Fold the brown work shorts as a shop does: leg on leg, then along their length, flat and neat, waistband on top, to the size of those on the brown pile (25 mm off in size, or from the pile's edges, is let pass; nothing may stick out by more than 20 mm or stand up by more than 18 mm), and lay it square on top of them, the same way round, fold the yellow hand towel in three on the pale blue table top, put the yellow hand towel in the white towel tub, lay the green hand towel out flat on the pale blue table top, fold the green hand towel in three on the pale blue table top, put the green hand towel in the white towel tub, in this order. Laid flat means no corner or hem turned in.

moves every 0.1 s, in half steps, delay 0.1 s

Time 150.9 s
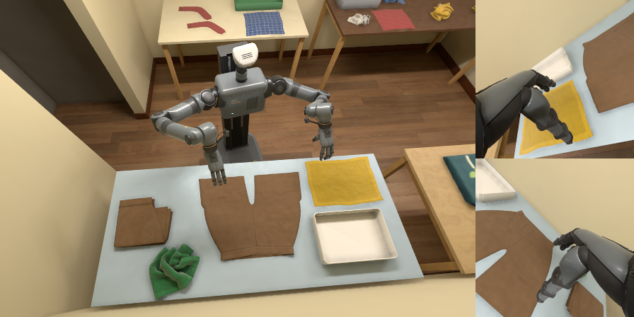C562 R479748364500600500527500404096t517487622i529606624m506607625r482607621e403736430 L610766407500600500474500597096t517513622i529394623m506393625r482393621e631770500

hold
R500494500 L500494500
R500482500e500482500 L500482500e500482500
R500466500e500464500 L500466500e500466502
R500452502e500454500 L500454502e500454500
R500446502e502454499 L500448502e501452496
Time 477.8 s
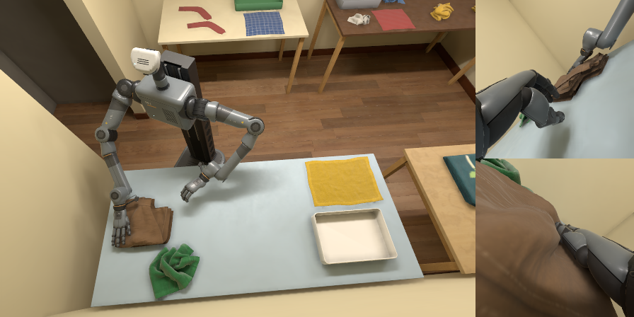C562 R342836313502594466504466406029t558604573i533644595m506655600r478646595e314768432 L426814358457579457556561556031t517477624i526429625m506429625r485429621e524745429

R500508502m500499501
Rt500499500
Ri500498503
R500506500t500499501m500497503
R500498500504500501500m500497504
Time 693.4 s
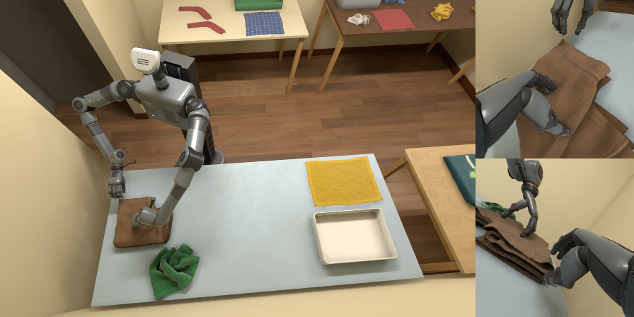C562 R332814360506576436508435424041t517518623i526576624m506576625r485576621e280750471 L374817324513599506599487499083t516503624i528404625m506404625r483403621e449725368

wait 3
L502506500
L502510500
L502510500
L502510500
L502510500
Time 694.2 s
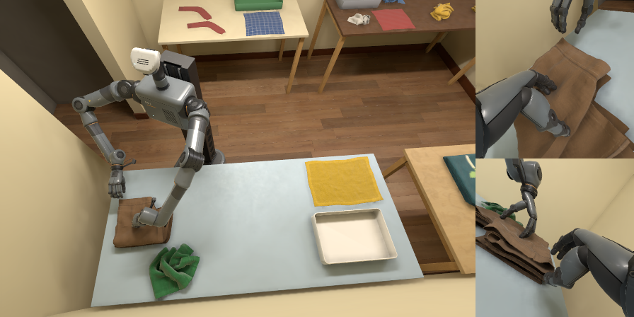C562 R332814360506576436508435424041t517518623i526576624m506576625r485576621e280750471 L374819324513599506599487499083t516503624i528404625m506404625r483403621e449726368

L502512500m500499500
L504512501
L503512503
L503514503
L504516501
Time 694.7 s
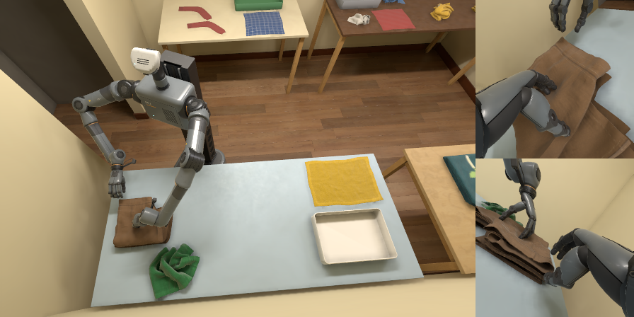C562 R332814361506576436508435424041t517518623i526576624m506576625r485576621e280750471 L374820324512599505599488499083t516503624i528403625m506403624r483403621e450727368

L504516501501500496500
Li500501500
hold
hold
L502498500500500498500
L504490501501500494500
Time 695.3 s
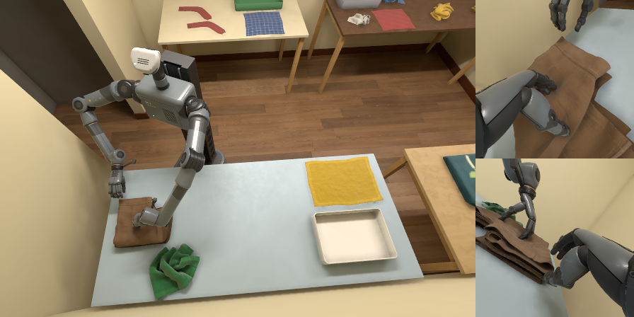C562 R332814361506576436508435424041t517518623i526576624m506576625r485576621e280750471 L374820324511599505599489499083t517503624i528403625m506403624r483403621e450727368

L504478501502502492500r500501500
L500464502
L498452501503500497500
L500450500m500501500
L500460500500500498500
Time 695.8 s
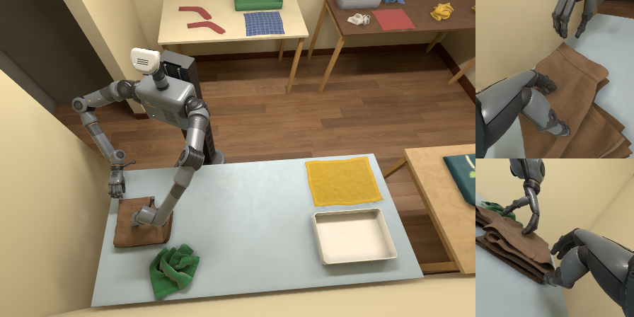C562 R332814360506576436508435424041t517518623i526576624m506576625r485576621e280750471 L374811324515599507599485499083t516503624i528404625m506402625r483404621e450720368

L500472500
L500486500r500499500
hold
L500500500
hold
L499498498
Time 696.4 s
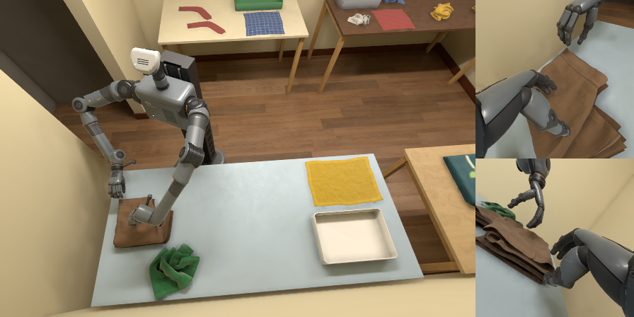C562 R332814360506576436508435424041t517518623i526576624m506576625r485576621e280750471 L374806324515599506599485498083t516503624i528404625m506403625r483403621e450717369

L492496482500498500500
L486492462500494500500
L482490445500490500500
L480492436500486502500
L484504453498486501500
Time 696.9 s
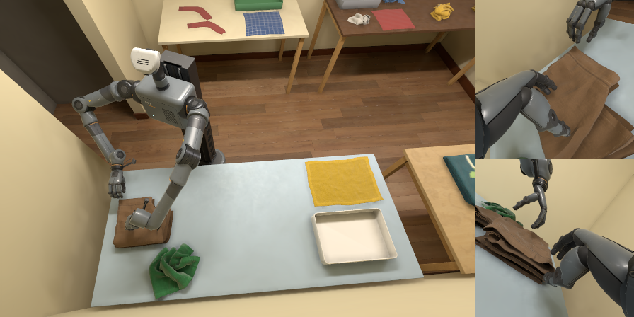C562 R332814360506576436508435424041t517518623i526576624m506576625r485576621e280750471 L371804315515599508599485504083t516503624i528404625m506403625r483403621e442724369

L493520476498490501500
L500544492
L503560497500498500500
L504554501
L504536501
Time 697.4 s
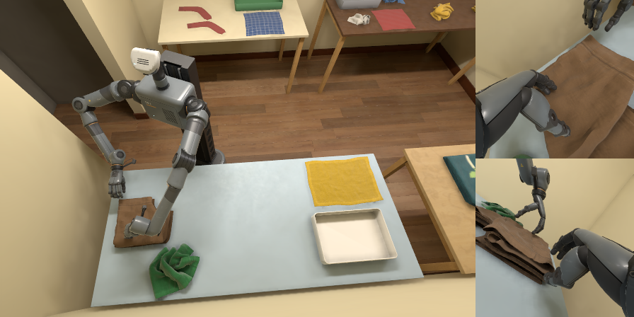C562 R332814360506576436508435424041t517518623i526576624m506576625r485576621e280750471 L370814309514599508598485510083t516503624i528404625m506403625r483403621e438734369

L502518500
hold
Lr500501500
hold
L502502500
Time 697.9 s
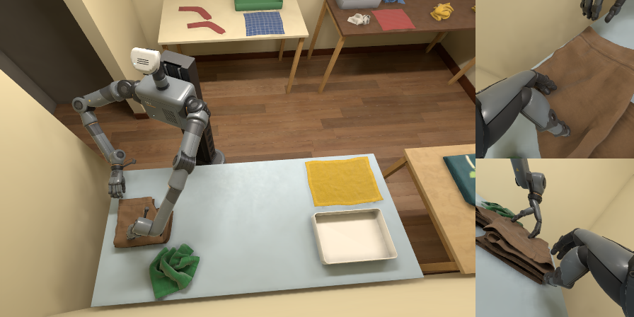C562 R332814360506576436508435424041t517518623i526576624m506576625r485576621e280750471 L370818310514599508598486510083t516503624i528404625m506403625r483403621e438736369

L502506500
L502510500
L502512500
L502510500
L501510502
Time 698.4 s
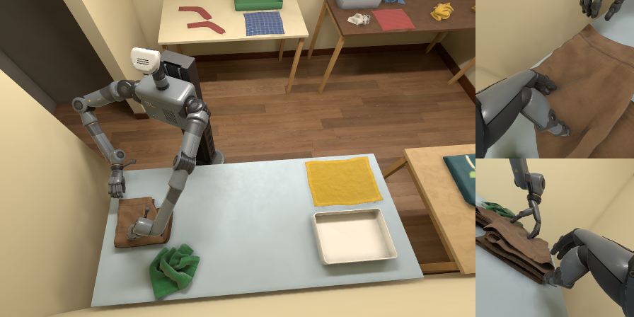C562 R332814361506576436508435424041t517518623i526576624m506576625r485576621e280750471 L370819310513599508598486510083t516503624i528404625m506403624r483403621e438737369

L503512503i500499500
L504514501
L504514501r500501501
L503514503
L503516503
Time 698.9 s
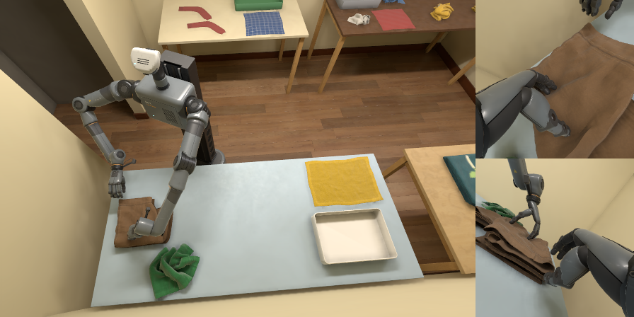C562 R332814361506576436508435424041t517518623i526576624m506576625r485576621e280750471 L370820310512599507599487510083t516503624i528403625m506403624r483403621e439738370

L503516503
L503516503
hold
L503516503m500500501r500501500
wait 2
L502498500500500498500i500501500
L504492501503500495500
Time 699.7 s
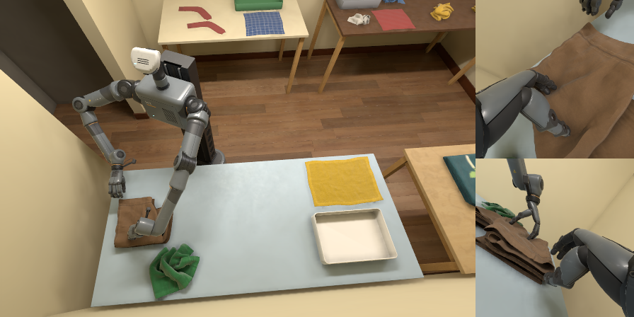C562 R332814361506576436508435424041t517518623i526576624m506576625r485576621e280750471 L370820310511599507599488510083t516503624i528403625m506403625r483403621e440737369

L504480501
L500462502
L500450502501500496500
L500450502i500499500
L500460500
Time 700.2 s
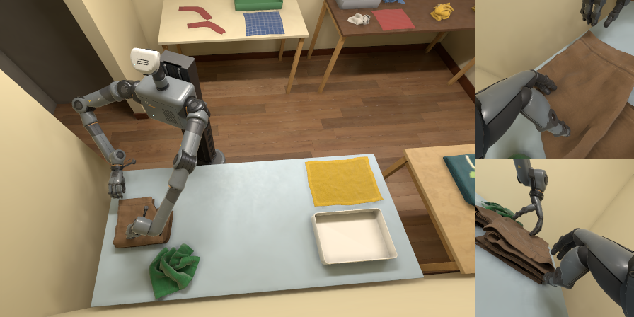C562 R332814360506576436508435424041t517518623i526576624m506576625r485576621e280750471 L370811310514599508598485510083t517503624i528404625m506403625r483404621e440730369

L500472500m500500499
L500486500
hold
hold
L509496512
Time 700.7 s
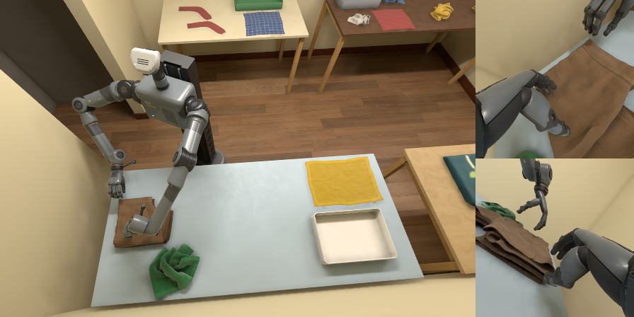C562 R332814360506576436508435424041t517518623i526576624m506576625r485576621e280750471 L370806310515599508598485510083t516503624i528403625m506403624r483404621e441727369

L520492527500502500500
L529488542500506500500
L532492546500508502500
L523508534501508502500
L511530515502506500500
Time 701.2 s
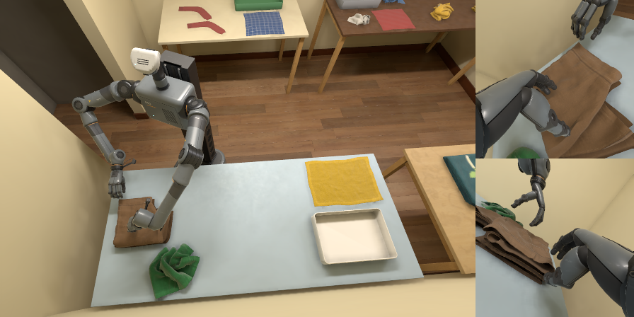C562 R332814360506576436508435424041t517518623i526576624m506576625r485576621e280750471 L377804319514599507599485506083t517503624i528403625m506403624r483404621e452719369

L503550503r500499500
L502558500
L504548501
L505530503
L504514501
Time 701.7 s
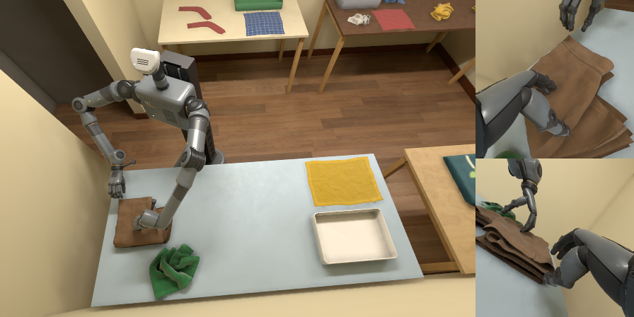C562 R332814360506576436508435424041t517518623i526576624m506576625r485576621e280750471 L378817320514599508599485504083t516503624i528403625m506403624r483403621e451726368

hold
Li500501500r500501500
hold
L502502500m500500501
L502506500
L502510500m500501501
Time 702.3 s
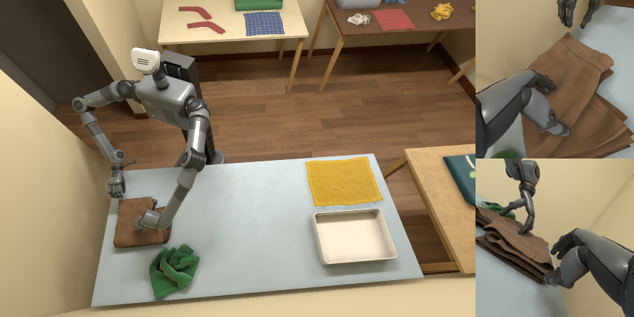C562 R332814360506576436508435424041t517518623i526576624m506576625r485576621e280750471 L378818320514599507599486504083t516503624i528403625m506403625r483403621e451727368

L502512500m500501500
L501512502
L501510502
L504512501
L504514501r500500499
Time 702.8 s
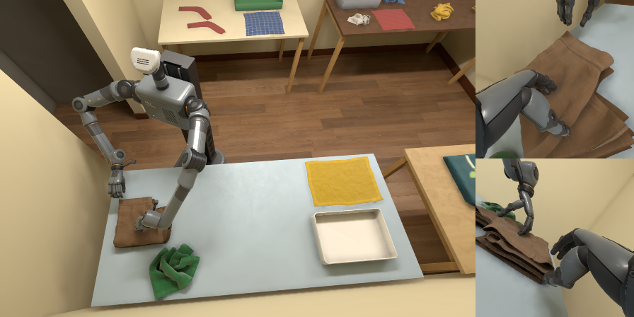C562 R332814361506576436508435424041t517518623i526576624m506576625r485576621e280750471 L378819320513599507599486504083t516503624i528403625m506403625r483403621e452728368

L503514503
L503514503i500501501
L504516501
L504516501r500501501
L503516503
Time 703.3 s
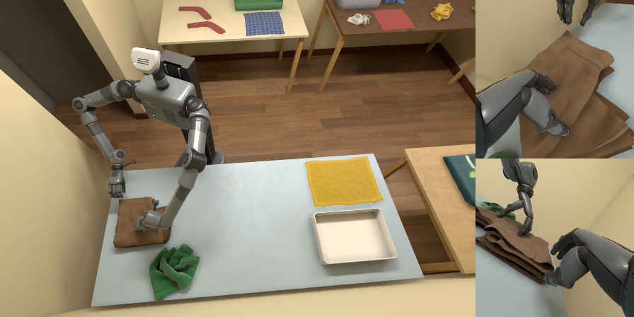C562 R332814361506576436508435424041t517518623i526576624m506576625r485576621e280750471 L378820320512599507599487504083t516503624i528403625m506403624r483403620e452729368

Li500499500r500502501
Lt500496501i500501500m500502500r500505500
L506516501t500491501i500504500m500503500
Lt500489501i500505500m500504500
L500502498500500500500t500493501r500503501
L502498500500500498500t500498500r500504501
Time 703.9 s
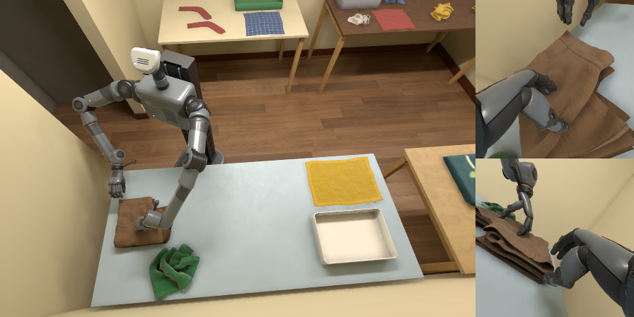C562 R332814361506576436508435424041t517518623i526576624m506576625r485576621e280750471 L378820320511599506599489504071t516493625i528406625m506406624r483407621e453729368

L506498501502500492500t500502499i500501500r500504500
L505482503t500504499
L503466503501500494500r500502500
L500454500t500507499i500498500m500498500r499494500
L498452500t500507499i500497500m500496500r499493500
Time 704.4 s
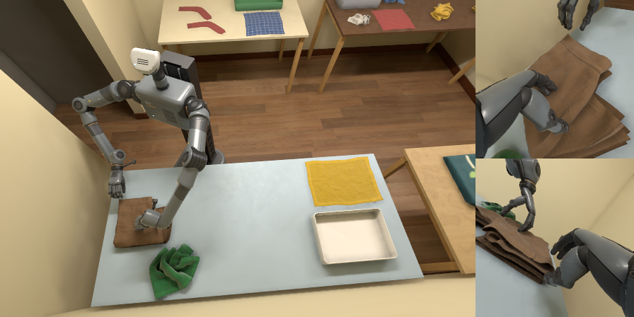C562 R332814360506576436508435424041t517518623i526576624m506576625r485576621e280750471 L379813320515599507599485504075t516498624i528406625m506407624r483409621e453723368

L498464500500500498500
hold
hold
hold
L513496499500498500500
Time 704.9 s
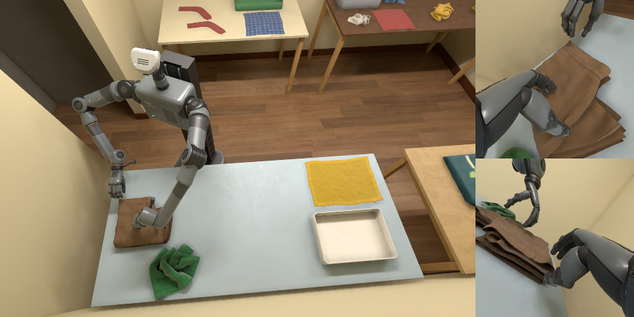C562 R332814360506576436508435424041t517518623i526576624m506576625r485576621e280750471 L379809320516599507599484504083t516503623i528404625m506403624r483404621e453720368

L528490496500494500500
L549484493500486502500
L566482491500482502500
L570486490500478502500
L564490490500476500500
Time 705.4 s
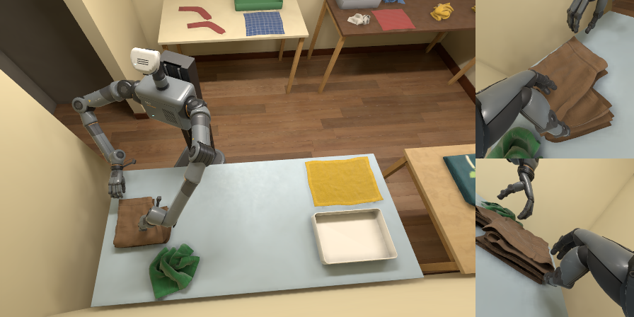C562 R332814360506576436508435424041t517518623i526576624m506576625r485576621e280750471 L392805318513599509597486517083t516503623i528404625m506403624r483404621e465715371

L549494493500476500500
L532500495500478502500e535496510
L517518496500484502500e520512503
L509540498500490500500e503522497
L504552499
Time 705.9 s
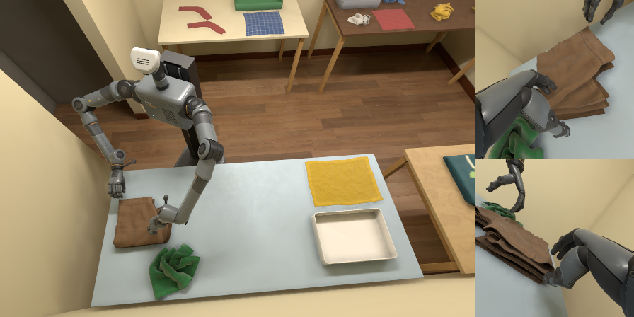C562 R332814361506576436508435424041t517518623i526576624m506576625r485576621e280750471 L400808317511599511593486534083t516503623i528404625m506403624r483404621e472715372

L504554501
L504540501
L506526501
L504512501
hold
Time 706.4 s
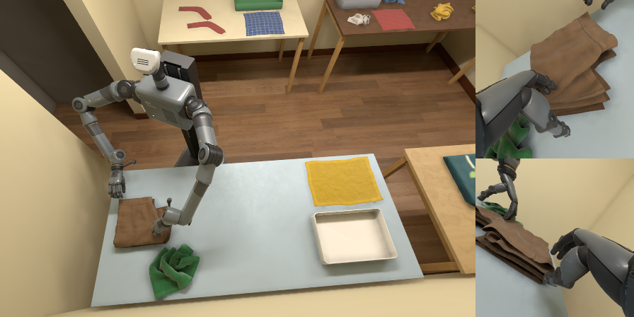C562 R332814360506576436508435424041t517518623i526576624m506576625r485576621e280750471 L401818317511599511593486534083t516503623i528404625m506403624r483404621e471721371

hold
hold
L502502500m500501501
L502506500
L502508500
L502510500
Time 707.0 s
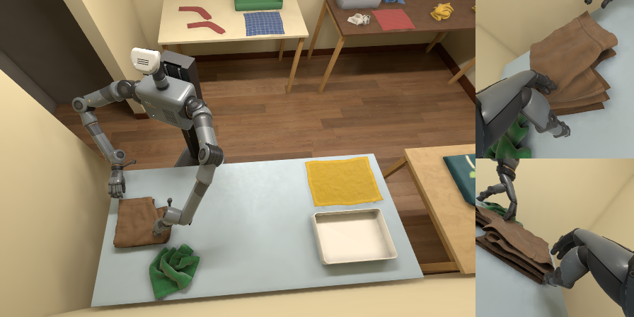C562 R332814360506576436508435424041t517518623i526576624m506576625r485576621e280750471 L401819317510599510593487534083t516503623i528404625m506403625r483404621e471722371

L502510500
L501510502m500501500
L501510502
hold
L504510501r500499501
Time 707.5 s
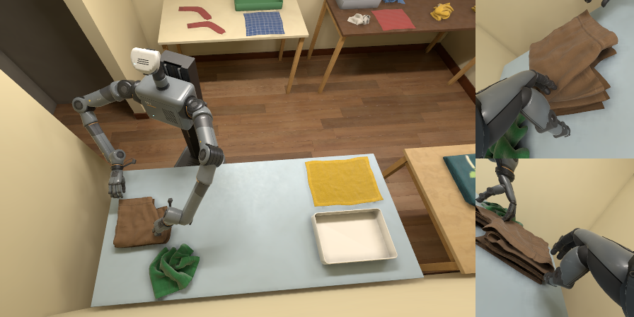C562 R332814361506576436508435424041t517518623i526576624m506576625r485576621e280750471 L401819317510599510593487534083t516503623i528404625m506403625r483404621e471722371

L504512501
hold
Li500500499m500501500
hold
hold
Lr500500499
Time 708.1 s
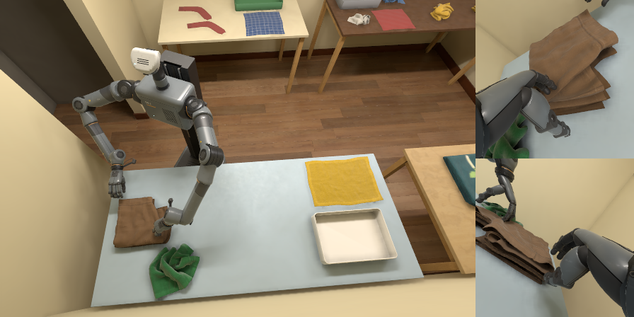C562 R332814361506576436508435424041t517518623i526576624m506576625r485576621e280750471 L401820317509599510593488534083t516503623i528403624m506403624r483403622e471723371

L500498500500500498500
L502492500i500500501
L504482501503500497500
L502466500
L498454501503500497500
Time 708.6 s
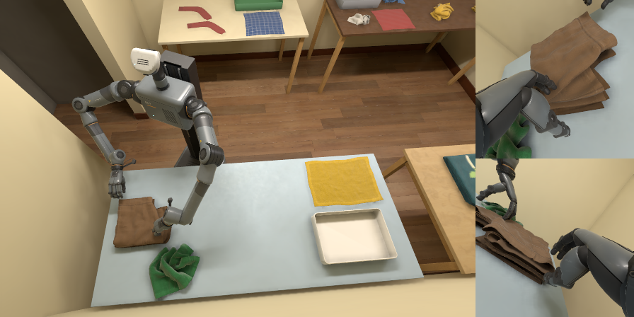C562 R332814360506576436508435424041t517518623i526576624m506576625r485576621e280750471 L402816317511599511593486534083t516503623i528403625m506404624r483403621e472719372

L498450501
L498456500m500499500
L500466498500500498500
L500480500
hold
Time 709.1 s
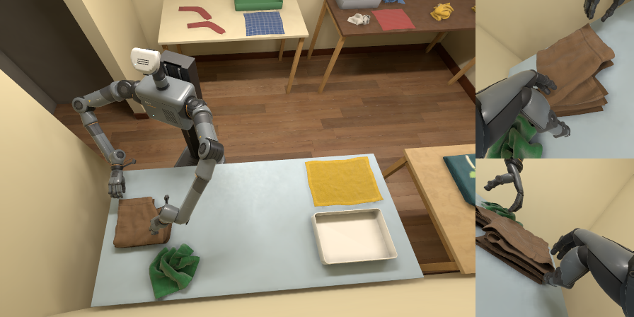C562 R332814360506576436508435424041t517518623i526576624m506576625r485576621e280750471 L401805317512599511593485534083t516503623i528403625m506403624r483403621e472713373

hold
L500500500
hold
L497500505
L492498515
L483498531500502500500
L472496549500504500500e507488506
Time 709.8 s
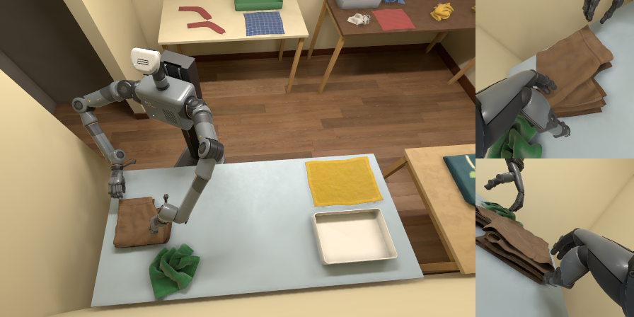C562 R332814360506576436508435424041t517518623i526576624m506576625r485576621e280750471 L400805319512599511593484534083t516503623i528403625m506403624r483403621e472711373

L464496568500504500500e507486506
L457496580500506500500e498472508
L452494585500506502500
L454496582500506502500
L461498573500506500500
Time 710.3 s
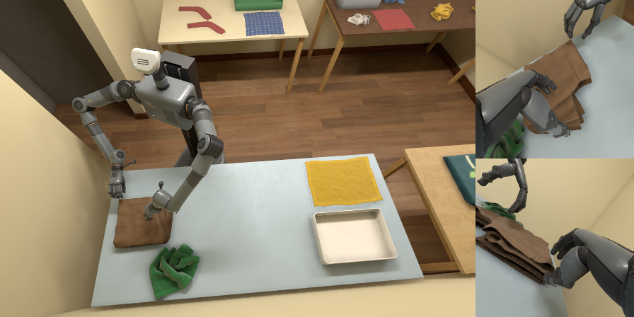C562 R332814360506576436508435424041t517518623i526576624m506576625r485576621e280750471 L389804339512599510594485529083t516503623i528403625m506403624r483403621e471705375

L465498564500508500500
L471498553502508500500
L478500542502506500500
L485500529500506502500
L490500518500506502500
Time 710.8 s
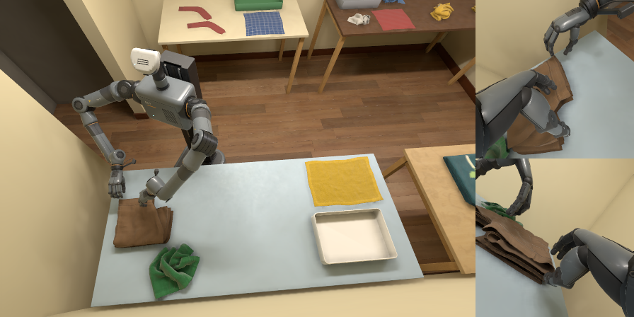C562 R332814360506576436508435424041t517518623i526576624m506576625r485576621e280750471 L381804354513599510596485523083t516503623i528403625m506403624r483403621e466700375

L495516511500504500500
L499544504500502500500
L502558500
L506552499
L506538499
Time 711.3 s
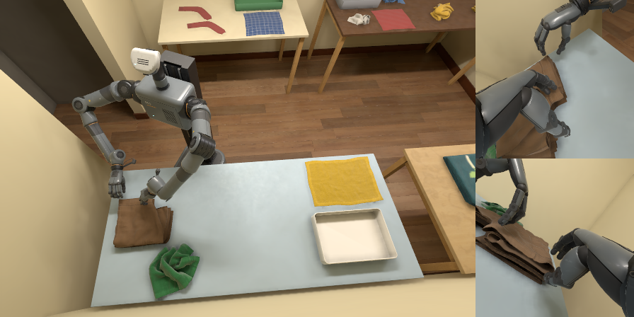C562 R332814360506576436508435424041t517518623i526576624m506576625r485576621e280750471 L381813356512599509597486521083t516503623i528403625m506403624r483403621e463707372

L504524501
L504512501
hold
hold
hold
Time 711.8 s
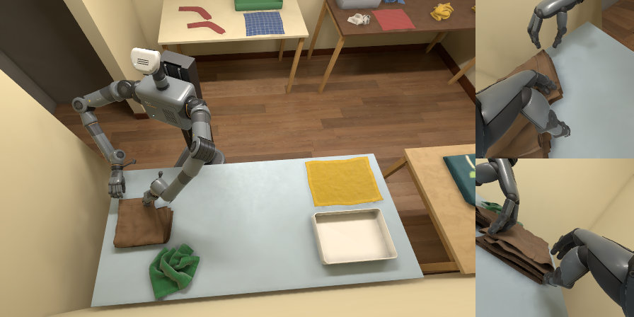C562 R332814360506576436508435424041t517518623i526576624m506576625r485576621e280750471 L382818356512599509597486521083t516503623i528403625m506403624r483403621e464709372

L500504500m500501500
L501508502
L501512502
L501512502
L502510500
L502510500
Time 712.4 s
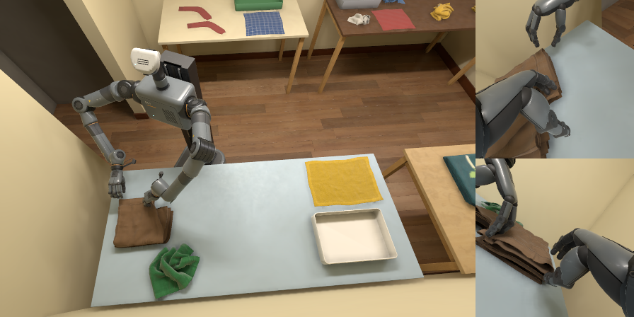C562 R332814360506576436508435424041t517518623i526576624m506576625r485576621e280750471 L382820356512599509597487521083t516503623i528403625m506404624r483403621e463711371

L502510500r500500501
L501510502m500500501
L503510503
L504512501i500501500
hold
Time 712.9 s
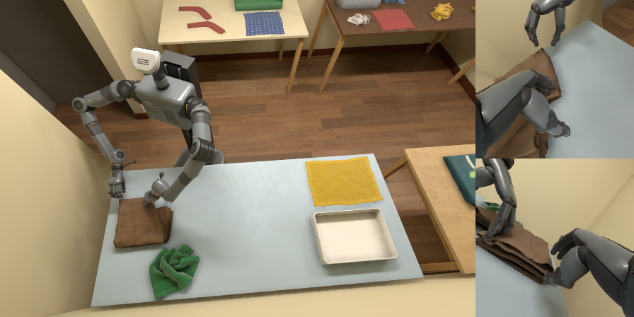C562 R332814361506576436508435424041t517518623i526576624m506576625r485576621e280750471 L382821356511599508597488521083t516503623i528403625m506403625r483403621e464712371

hold
hold
L502494500r500501500
L502484500i500500499
L502472500503500495500i500499499
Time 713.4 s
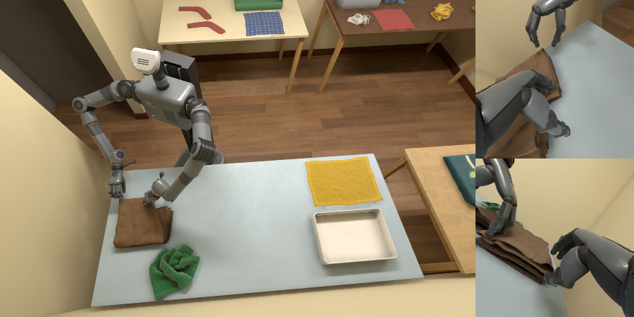C562 R332814360506576436508435424041t517518623i526576624m506576625r485576621e280750471 L382819356511599508597487521082t516503623i528404625m506404625r483404621e464710372

L500458500i500499500m500499500
L500450502
L500450502502500499500
L498460500r500499500
L499472498
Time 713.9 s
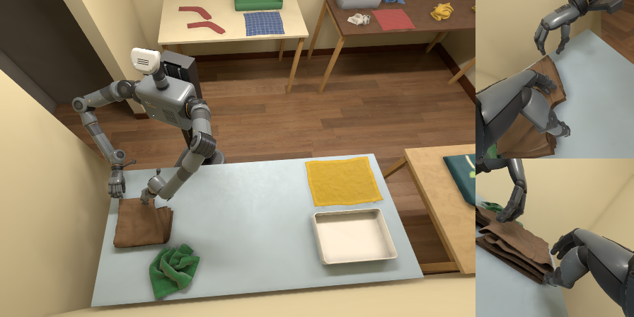C562 R332814360506576436508435424041t517518623i526576624m506576625r485576621e280750471 L382807356513599510597485521083t516503623i528403625m506403625r483404621e465702374

L500484498
hold
hold
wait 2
R500498500 L502500500
R500496500502502500500t500499500m500501500 L504500501498500501500i500501500m500501499r500501500
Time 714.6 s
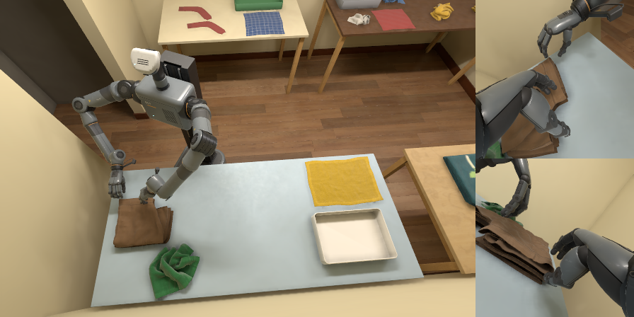C562 R332814360506576436508435424041t517518623i526576624m506576625r485576621e280750471 L382805356513599510597485521083t516503623i528403625m506403625r483403621e466701375

R500494500504506499500 L508498500497498503500
R501492502506508499500t500498500i500501500m500502500r500501500 L515498499497496505500t500499500m500501500
R504488501508512500500m500501500 L519498498496494509500
R502488500511514498500t500497500i500503500m500502500r500503500 L523498497495494511500t500498500i500501500m500501500r500501500
R502486500513516499500t500498500i500502500r500502500 L530498497493492513500t500499500
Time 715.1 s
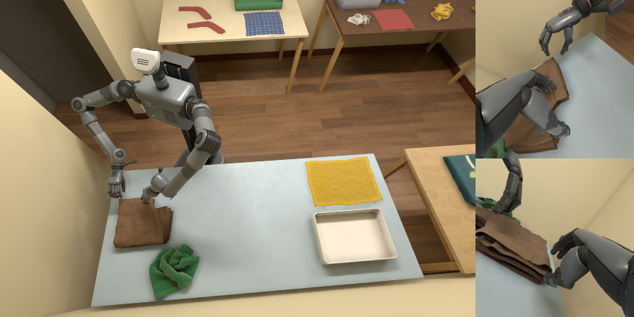C562 R332812361502581441500441419045t517516623i526577624m506578625r485577621e280749470 L386805356507600507597492525081t516502623i528405625m506404625r483404621e473701377

R502482500515520499500t500498500i500503500m500502500r500503500 L534498496491490514500t500499500i500502500m500502500r500501500
R504482501517522498500t500498500m500502500 L538500496490488516500r500502500
R506484501517522498500t500498500i500502500m500502500r500502500 L540500497492488519500t500498500i500502500m500502500
R506484499519524498500t500497500i500502500m500502500r500502500 L538500496492488519500r500502500
R505484497519524498500i500502500m500502500r500502500 L538502496490488518500t500498500i500502500m500502500
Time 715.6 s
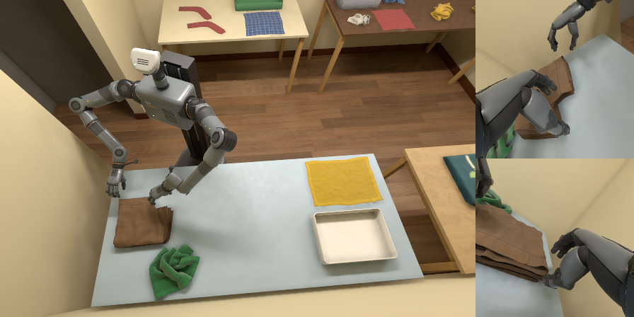C562 R333807361493589455482454413051t516513623i527581624m506581625r484581621e281745464 L395804354490600498593510535076t517500623i528407625m506407624r483406621e490707383

R503488497519524498500t500497500i500503500m500503500r500503500 L538502496490488518500r500502500
R504490499519524496500e511490461 L538502496490488518500t500499500m500502500
R504492499516526493500t500497500i500503500m500503500r500503500e511490463 L536502496490486516500t500499500i500501500
R505494497512526491500 L536502494491484514500m500501500r500502500
R503496495511526488500t500497500i500503500m500503500r500503500 L534502496491484512500t500499500i500501500m500501500
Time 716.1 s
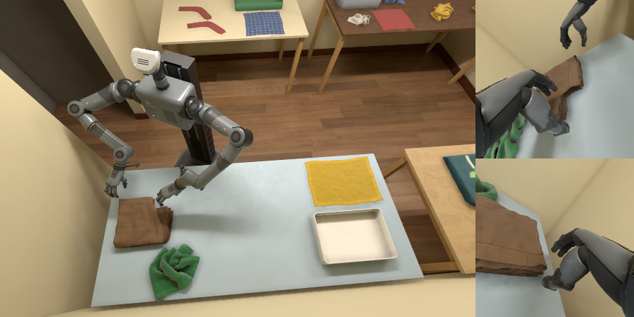C562 R334805361490595471460470414059t516509624i527584625m506585625r484585621e283744455 L404804352476596486585528545073t517498623i528409625m506409624r483408621e507720395

R504498493511526488500r500502500 L533504497489482512500
R505496489511524488500t500496500i500503500m500503500r500503500 L531506499489480510500t500495500i500503500m500501500
R505496487511524486500t501498500 L530508497491480510500t500499500i500501500r500501500
R505496487511526486500t501496500i500503500m500503500r500503500 L530508497491480510500t500495500i500503500m500502500
R506496485511526488500t500498500 L530510495491480510500t500499500i500501500r500502500
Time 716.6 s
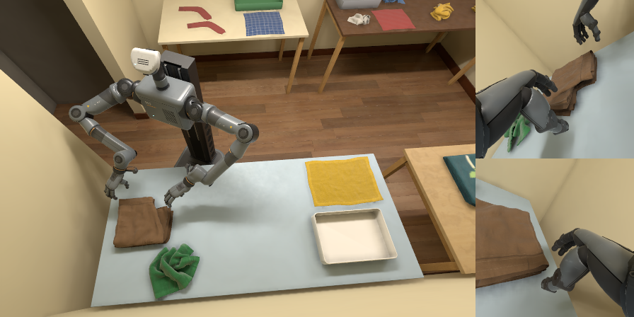C562 R335805359497599484437485424067t517505624i527588625m506588625r484588621e288746448 L413805351470591472572541556068t517495623i527411625m506410624r484410621e513722403

R508496483511524488500t500496500i500503500m500504500r500504500 L530512497489480510500
R508498481511524488500t500498500m500502500r500502500 L530514497489480510500i500501500m500501500r500502500
R508498481509526488500t500497500i500504500m500503500r500503500e522498466 L528514496491480510500m500501500
R507498479509526488500e524500467 L526512496491480510500t500499500
R506498481511522488500t500497500i500503500m500503500r500503500 L526512496490482508500m500501500
